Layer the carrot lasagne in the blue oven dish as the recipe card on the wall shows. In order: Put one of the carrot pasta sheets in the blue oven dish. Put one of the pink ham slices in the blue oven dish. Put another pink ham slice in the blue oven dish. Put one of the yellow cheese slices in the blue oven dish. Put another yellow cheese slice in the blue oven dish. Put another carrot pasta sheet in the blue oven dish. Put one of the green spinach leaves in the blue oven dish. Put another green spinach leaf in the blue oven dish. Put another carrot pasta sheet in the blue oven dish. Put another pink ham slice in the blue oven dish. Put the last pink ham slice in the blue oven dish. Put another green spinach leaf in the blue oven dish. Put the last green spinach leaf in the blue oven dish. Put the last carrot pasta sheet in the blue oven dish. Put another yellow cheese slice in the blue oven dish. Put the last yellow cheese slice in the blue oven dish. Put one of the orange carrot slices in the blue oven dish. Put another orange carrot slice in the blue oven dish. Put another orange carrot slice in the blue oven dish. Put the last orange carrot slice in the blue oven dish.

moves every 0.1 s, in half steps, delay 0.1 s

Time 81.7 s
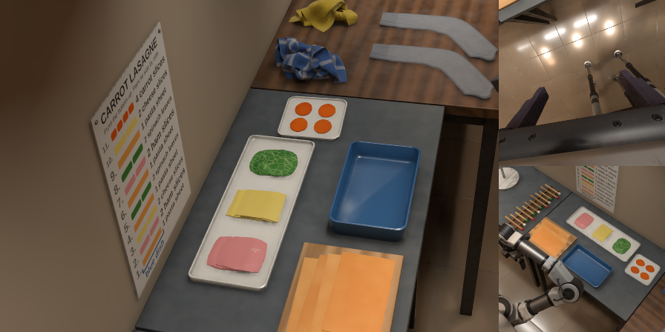C540 R602721499500600500539500592110e620693582

hold
B504498501
B513493505
B527486510
B540480515
B550475518
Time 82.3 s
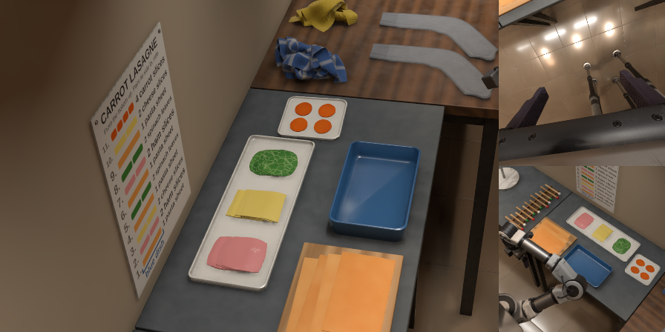C540 R597721503499600500538500593110e616693585

B555473520
B556472520
B554473519
B547476517
B538481514
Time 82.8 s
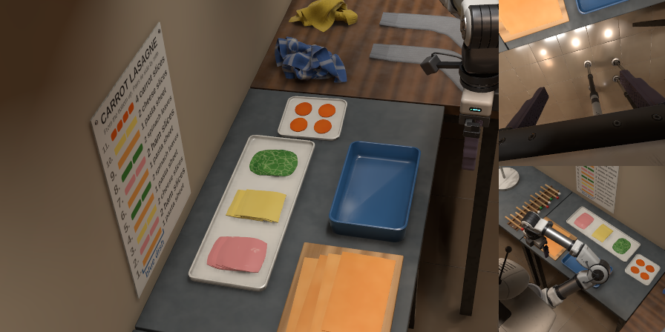C540 R576721518500600500531500595110e590693601

B525488509
B511495504
hold
hold
hold
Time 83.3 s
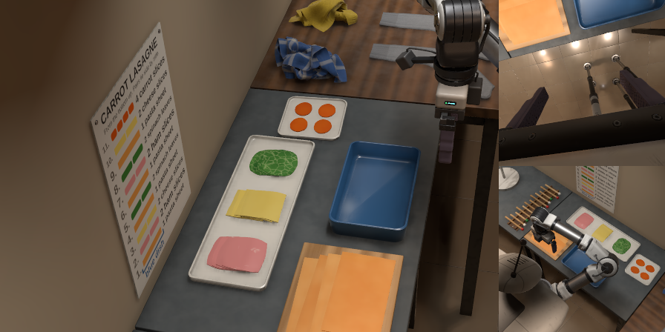C540 R569721522500600500529500596110e578693607

hold
hold
hold
R500496500
R500486500e500486500
R500470500e500468500
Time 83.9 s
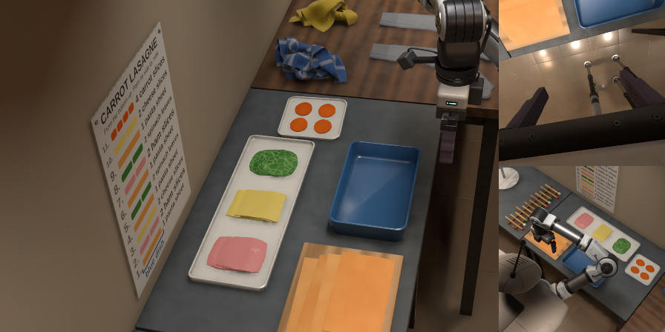C540 R569721522500600500529500596110e578693606

R500454500e500454500
R500446500e500450498
R500446500e500450498
R500450500e500452498
R500454500e500454500
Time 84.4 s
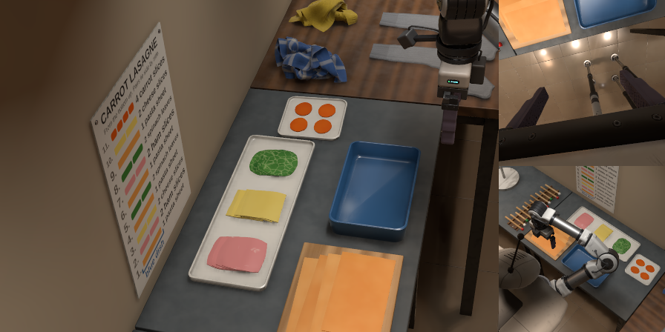C540 R569709522500600500529500596110e578682606

R500458500e500456500
R500466500e500460502
R500480500e500474502
R500494500
hold
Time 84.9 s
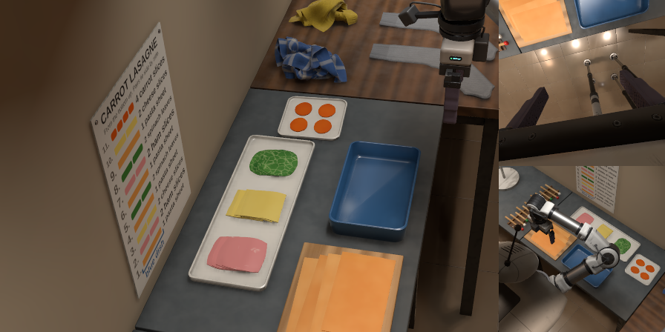C540 R569700522500600500529500596110e578672606

hold
hold
R477516495500500500460
R454538489500500500460
R440564487500500500460
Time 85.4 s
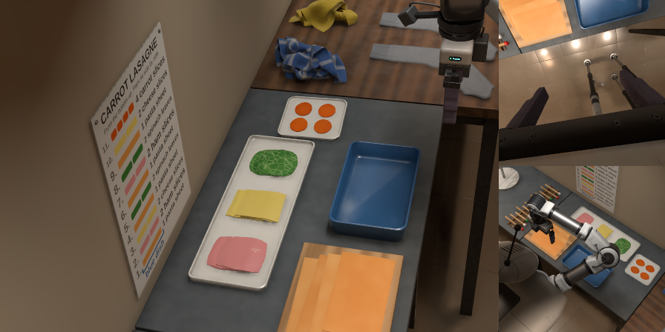C540 R568701522500600500529500596110e578672606

R440580487500500500460
R444590489500500500460
R446594488500500500460e475536495
R450596488500500502473
R452598490500500502500
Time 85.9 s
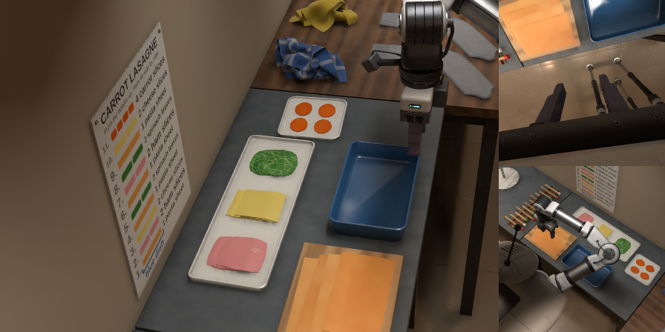C540 R553721519501600500529500596045e570682605

R457600491
R457600491
R459600491
R463598490
R469586494502500502500
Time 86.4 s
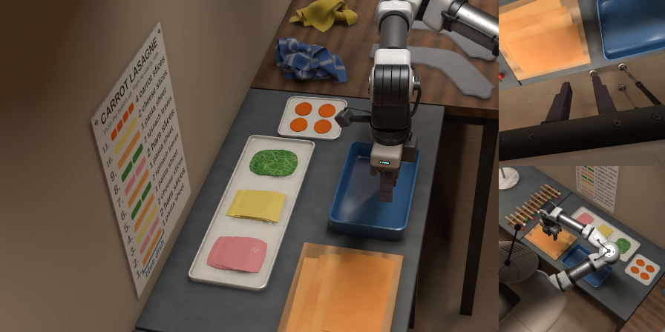C540 R541746517500600500529500596032e564693603

R475568495
R486538498500500500500
R494514499
hold
hold
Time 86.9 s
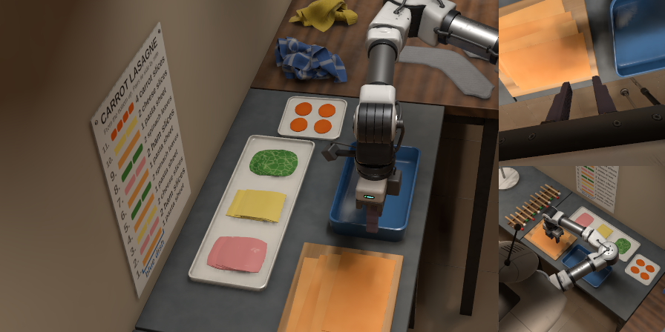C540 R536761516501600500529500596032e561700601

hold
hold
R502498500
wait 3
R496528497
R489560491
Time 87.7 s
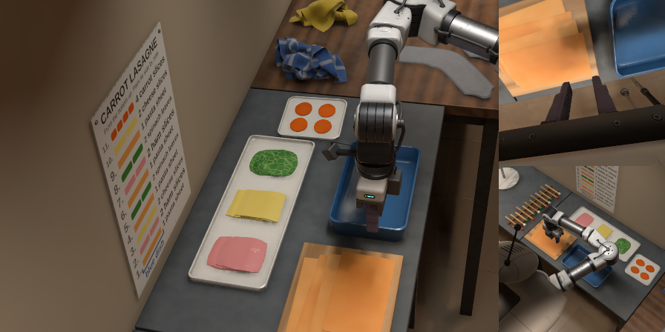C540 R536760516500600500529500596032e561700601

R484588488
R484598488
R489592491500502502500
R494578497
R498558498
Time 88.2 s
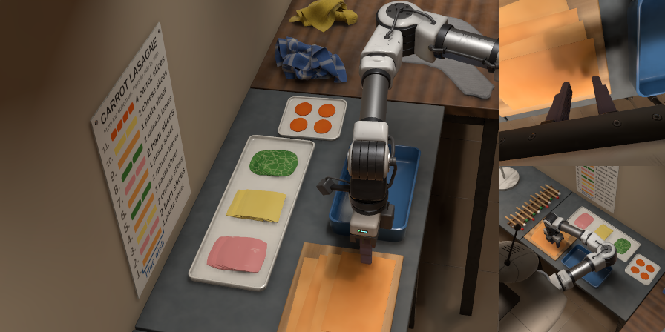C540 R533781513500600500530500596032e557710598

R500540500500500500500
R500520500
hold
hold
R500508500
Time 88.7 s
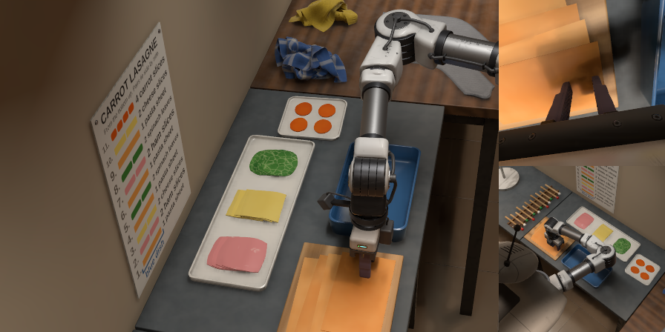C540 R532788513499600499530501595032e557714598

R500504500
hold
R500504500502500500490
R500504500502500500490
R500504500502500498490
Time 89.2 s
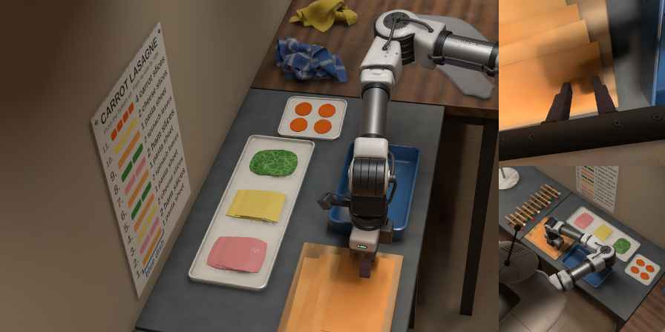C540 R532788513499600500530501595032e557714597

hold
R500504504502500500490
R500504504500500500490
R500504504502500500490
hold
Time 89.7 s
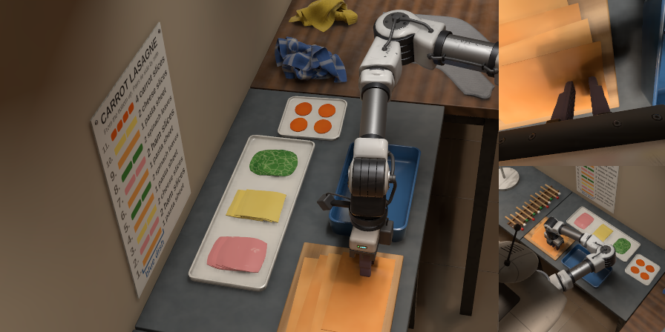C540 R532788513500600499530501595022e557714597

hold
R500504502500500498494
R500504502500500498494
R500504502502500500494
R500504502502500500500
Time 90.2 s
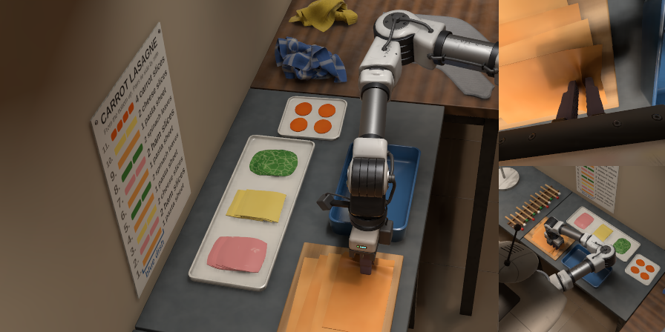C540 R532788513500600499530501595011e557714597

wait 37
R500502502
R500500502
R500498502
R500498502500500500495
hold
R500498500
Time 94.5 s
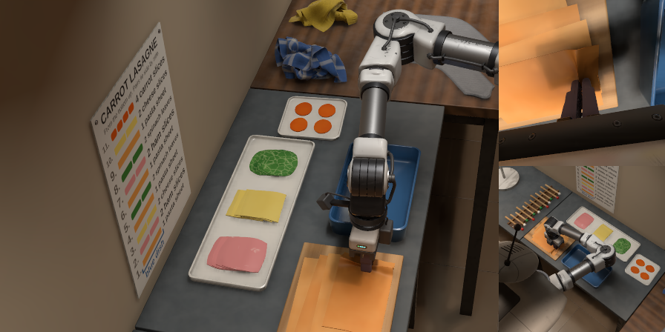C540 R532788513500600500530500595004e557713597

hold
hold
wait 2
R500476500
R500446500
R500416500
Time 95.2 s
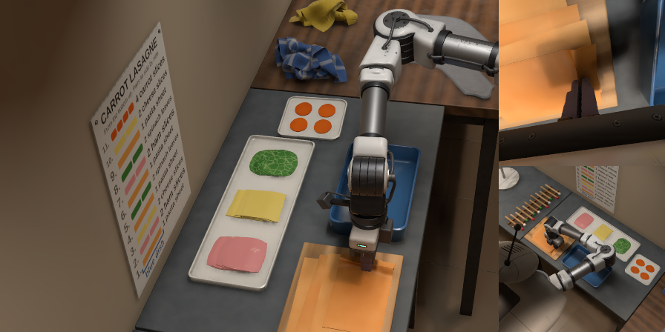C540 R532786513500600500530500596003e557712597

R500402500e507456505
R500392500e506454501
R500392502
R499392506
R502396516500502498500
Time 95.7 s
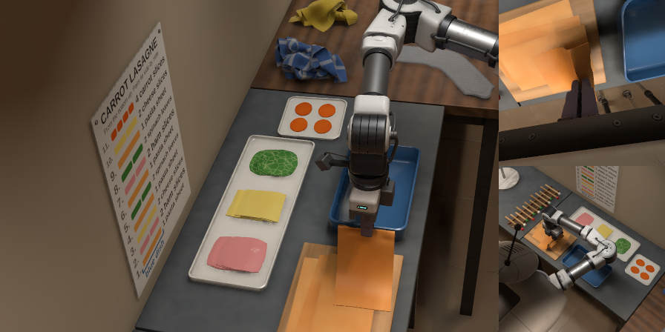C540 R532761513499600500529500596003e558701598

R505408540
R510428563500500498500
R514454585
R516476597500498500500
R514492599
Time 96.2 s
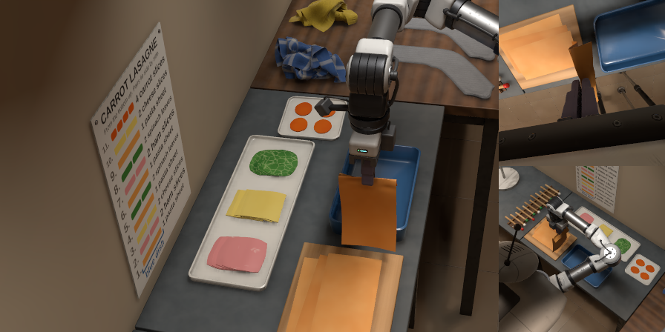C540 R534740525500600500530500595003e568692607

R513500591
R511500571
R508500551
R505500528
hold
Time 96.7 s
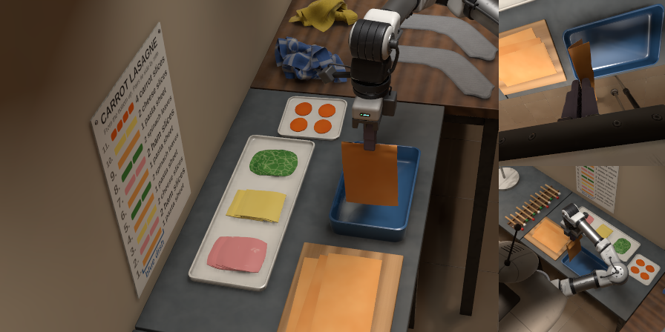C540 R538739545500600500529500596003e584695621

hold
hold
hold
hold
hold
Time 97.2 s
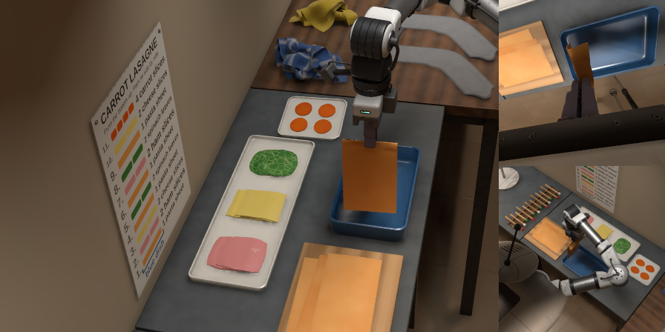C540 R538739546500600500529500596003e585695621

R499526490
R498550482
R498562486
R500554502
R507544527
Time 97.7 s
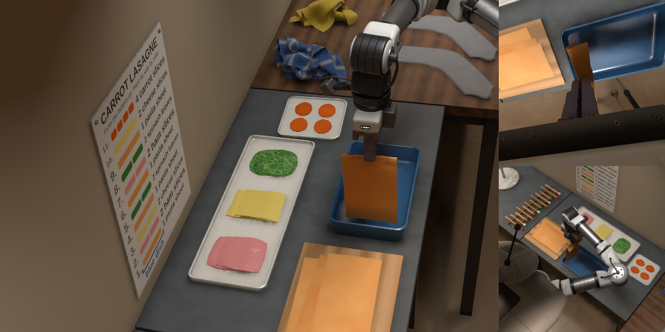C540 R538747544500600500529500596003e583699621

R514536549
R520538568
R524544580
R524550584
R524554582
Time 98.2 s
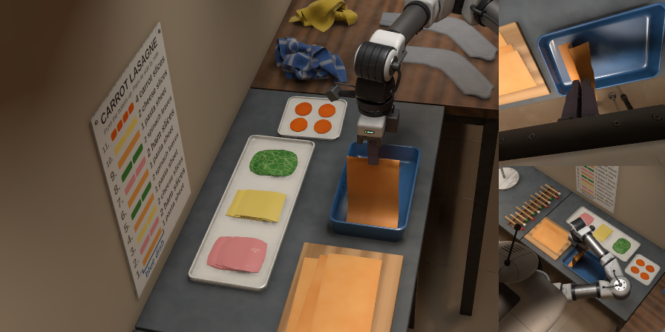C540 R541758557500600499529501596003e595706628

R523560578502500498500
R523566574
R520570570
R517570562e564540513
R514566549
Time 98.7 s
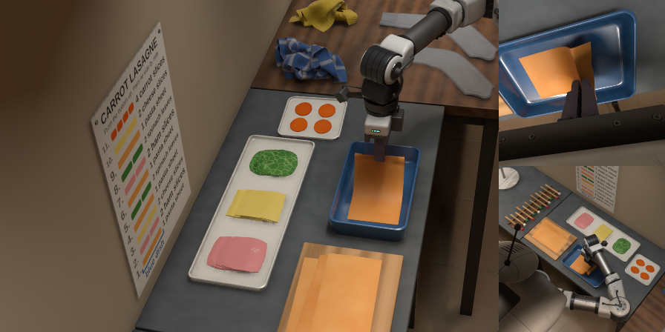C540 R547774576500600500529500596003e615714635

R510558533
R506544515
R502530500
R497522490
R497518488
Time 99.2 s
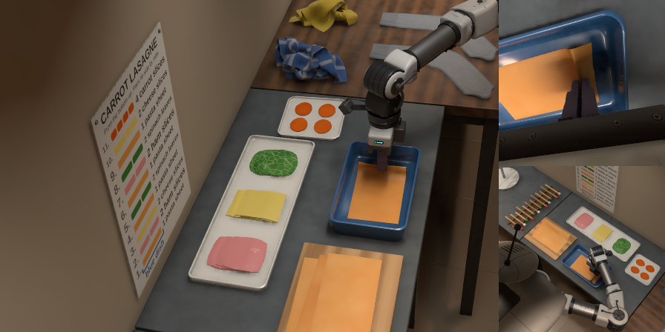C540 R550787584500600500529500596003e622721635

R497516494
R500512502500500500531
hold
hold
hold
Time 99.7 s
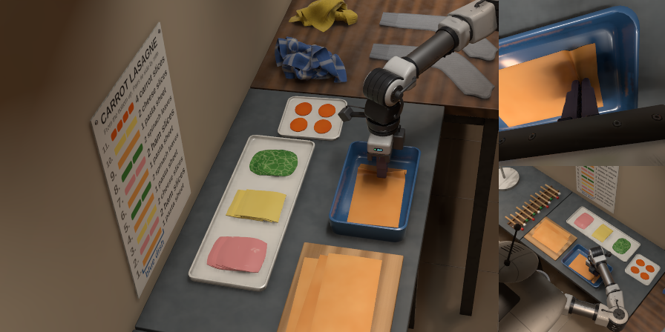C540 R549791582500600500529500596003e621723635

hold
hold
hold
hold
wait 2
R500474498500504500500
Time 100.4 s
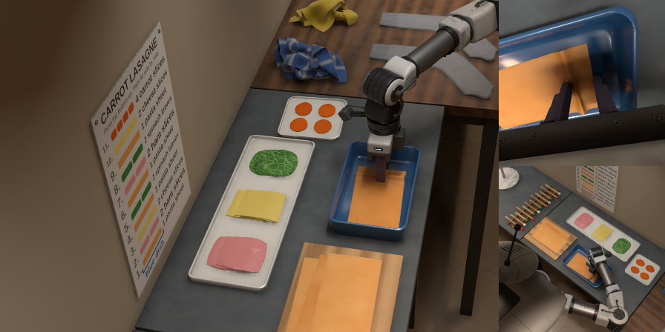C540 R549790583500600500529500596034e621723635

R498446498500510500500e500482502
R491428495500520500500
R480430486500530500500
R458452471500536500500
R440476457500538500500
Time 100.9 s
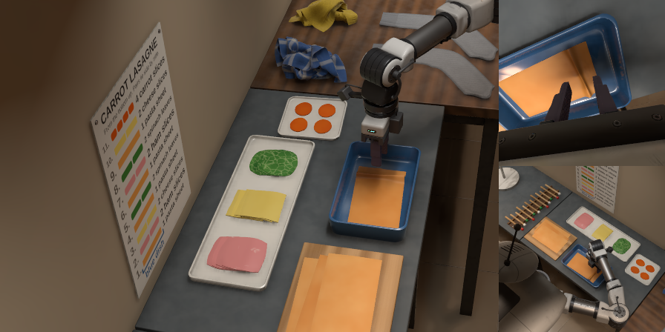C540 R547777581500600500545500590034e619718635

R429494448500540500500
R425498448502540500500
R425500448502540500500
R425500446500540502500
R427500446500540502500
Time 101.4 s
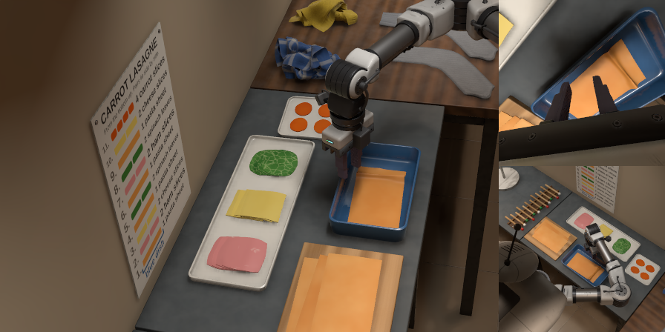C540 R528775568501600500573499568034e596716629

R427500448500540502500
R427500448500540502500
R427500448500540502500
R427498446500540502500
R425498446502540502500
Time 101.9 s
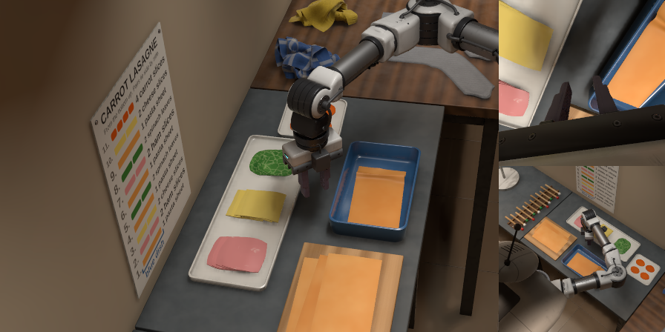C540 R509775555500600500592500538034e576716617

R427500448502540502500
R427502448500538500500e440508433
R427500448500538500500
R427500448500540502500
R427500448500540504500
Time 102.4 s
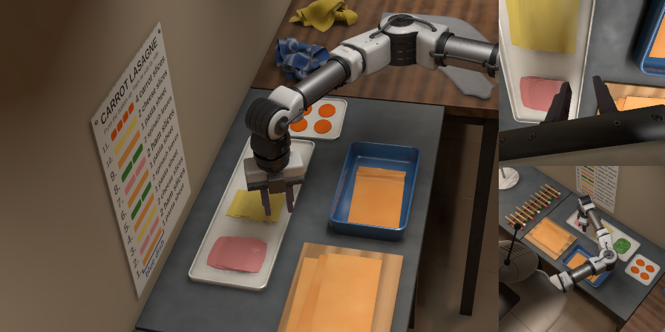C540 R489774542501600500600499504034e559717600

R428500450500540502500
R432498454502536502500
R443498458502532502500
R465498476500518502500
hold
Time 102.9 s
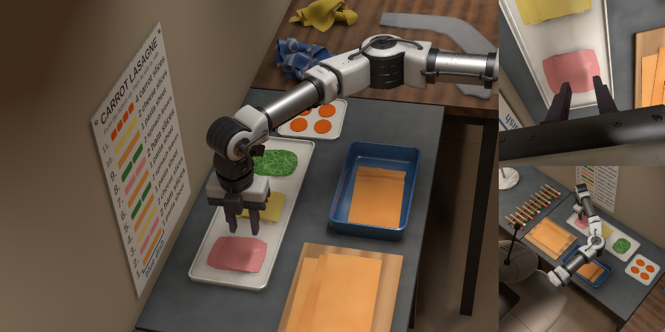C540 R472774530501600500596499472034e547716580

R498500502
hold
hold
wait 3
R498502500
hold
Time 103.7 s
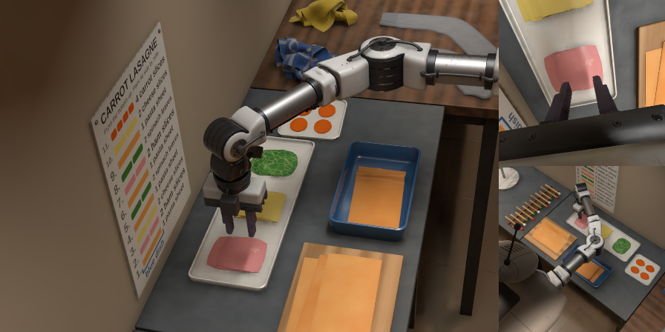C540 R472774530500600500596500472034e547716579

R500500500
hold
R496512500
R488538501
R486558500500498500500
